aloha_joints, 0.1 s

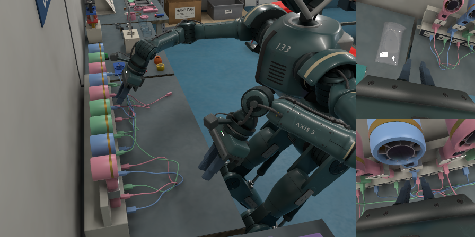R joints 75 37 -73 92 54 -78 53, 607 -180 129, 52 0 -86, 0 -100 0, 27. L joints 74 84 -58 126 77 -80 42, 436 351 220, 52 0 -86, 0 -100 0, 23. Torso joints 316. Base. Camera 627 926 791, -17 -80 -57, -98 22 -1
[1.287, 1.458, -1.020, 2.203, 1.342, -1.402, 0.735, 0.21, 1.308, 0.653, -1.275, 1.605, 0.938, -1.370, 0.919, 0.25, 0.316, 0.000, 0.000, 0.000]

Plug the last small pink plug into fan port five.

[1.287, 1.459, -1.020, 2.203, 1.342, -1.402, 0.735, 0.21, 1.308, 0.654, -1.274, 1.606, 0.939, -1.369, 0.917, 0.25, 0.315, 0.000, 0.000, 0.000]
